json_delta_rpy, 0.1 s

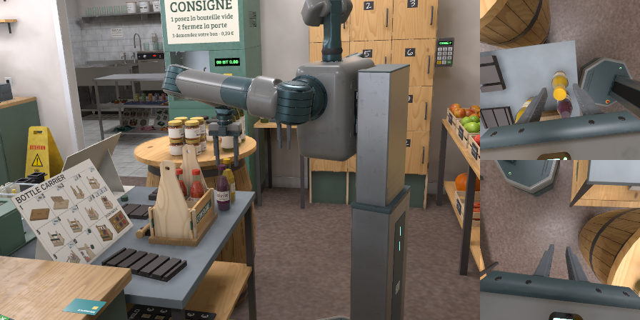R 491 -491 154, 0 0 -100, 98 20 0, 30. L 549 -96 173, 0 0 -100, -94 -33 0, 66. Base. Camera -539 1442 724, 53 -80 -28, -84 -54 -5

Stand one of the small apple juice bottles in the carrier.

{"left": {"rotation": {"roll": -0.2, "pitch": 0.0, "yaw": 0.0}, "grip": 0.21}}
